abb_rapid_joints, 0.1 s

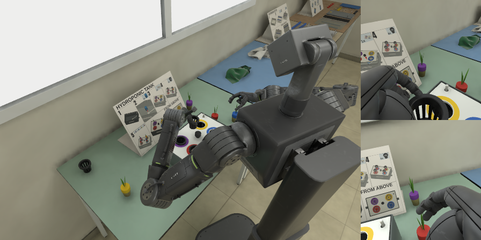R joints 32 72 -56 133 30 -31 103, 444 -140 202, 11 76 -65, 99 -14 0, 54, tips 12 6 105, 20 72 105, 5 72 105, -8 34 56, -18 33 50. L joints 10 42 -15 133 55 -68 51, 426 113 216, -8 -64 -77, -99 12 0, 35, tips 13 -8 105, 13 -71 105, 5 -38 53, -9 -35 47, -18 -35 42. Torso joints 829. Base. Camera -264 518 947, 66 -32 -68, -44 -90 0
T_ROB_R: MoveAbsJ [32.2,72.0,-56.2,132.7,29.8,-31.4,102.7], vmax, fine, tool0;
T_ROB_R: g_MoveTo 53.8;
T_ROB_R: Set_thumb [12.5,5.7,104.8];
T_ROB_R: Set_index [19.9,72.3,105.2];
T_ROB_R: Set_middle [4.9,72.0,105.5];
T_ROB_R: Set_ring [-8.4,33.9,55.7];
T_ROB_R: Set_little [-18.0,33.1,50.2];
T_ROB_L: MoveAbsJ [10.0,41.9,-14.9,133.3,54.8,-68.1,51.0], vmax, fine, tool0;
T_ROB_L: g_MoveTo 34.5;
T_ROB_L: Set_thumb [12.7,-7.5,104.6];
T_ROB_L: Set_index [13.0,-71.2,105.4];
T_ROB_L: Set_middle [5.2,-38.1,52.9];
T_ROB_L: Set_ring [-8.7,-35.5,47.0];
T_ROB_L: Set_little [-18.3,-35.3,42.4];
Set_torso [829.3];
Set_base [0.0,0.0,0.0];

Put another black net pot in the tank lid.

T_ROB_R: MoveAbsJ [32.2,72.1,-56.2,132.8,29.9,-31.3,102.7], vmax, fine, tool0;
T_ROB_R: Set_thumb [12.5,5.8,104.9];
T_ROB_R: Set_index [20.1,72.1,105.6];
T_ROB_R: Set_middle [4.9,72.1,105.5];
T_ROB_R: Set_little [-17.8,33.2,50.2];
T_ROB_L: MoveAbsJ [17.4,36.5,-27.7,132.0,53.1,-68.6,48.9], vmax, fine, tool0;
T_ROB_L: g_MoveTo 19.1;
T_ROB_L: Set_thumb [13.5,-21.4,103.5];
T_ROB_L: Set_index [13.9,-57.3,104.4];
T_ROB_L: Set_middle [5.2,-38.2,52.9];
T_ROB_L: Set_ring [-8.9,-35.6,46.9];
T_ROB_L: Set_little [-17.9,-35.3,42.2];
Set_base [0.0,-0.1,0.0];
